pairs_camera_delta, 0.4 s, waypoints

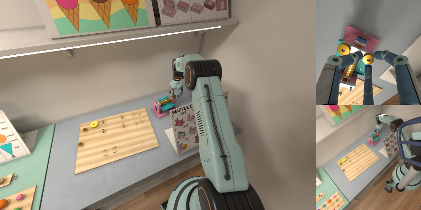R 129 -74 912, 0 69 73, 41 66 -63, 29, tips 0 -22 147, 20 11 147, -20 11 146. Base. Camera 754, 0 -69 -72

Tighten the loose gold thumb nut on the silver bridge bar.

position x=+0 y=+1 z=+1 rotation rx=+0.0 ry=-30.9 rz=-32.5 grip=+3 thumb thumb_x=+0 thumb_y=-2 thumb_z=+0 index index_x=+1 index_y=+1 index_z=+0 middle middle_x=-1 middle_y=+1 middle_z=+0 | base forward=+0 left=+0 turn_left=+0.0
